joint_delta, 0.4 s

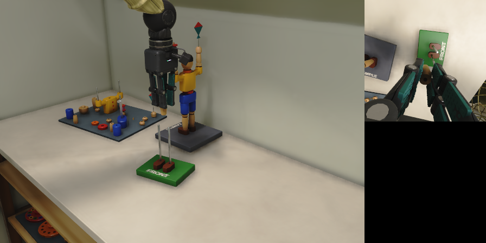R joints 151 15 -20 103 -3 -45 77, 679 -507 224, 0 1 -100, -99 17 0, 18. Torso joints 581. Base. Camera -173 -1106 598, 78 49 -39, 52 -85 -3

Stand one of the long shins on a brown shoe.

R518522477509472501485490 B500500500
